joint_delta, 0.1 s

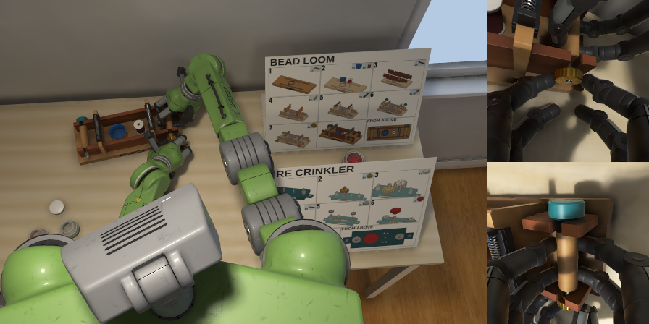R joints -15 47 16 16 58 -92 116, 622 79 47, -8 49 -87, 15 -85 -50, 15, tips 18 -16 145, 18 16 146, -18 15 145, -18 -16 145. L joints -18 -44 78 50 7 -46 140, 547 65 35, 68 -16 -71, 17 -92 36, 25, tips 18 20 147, 18 -20 147, -18 -15 146, -18 15 146. Torso joints 734. Base. Camera -89 -91 1469, 37 -2 -93, -6 -100 0

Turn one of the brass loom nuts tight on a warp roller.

R500503492499497505497485t500520491i500472486m501472486r501529485 L552486475519653582362484t500493497i500508496m500507497r500493497 B500500500
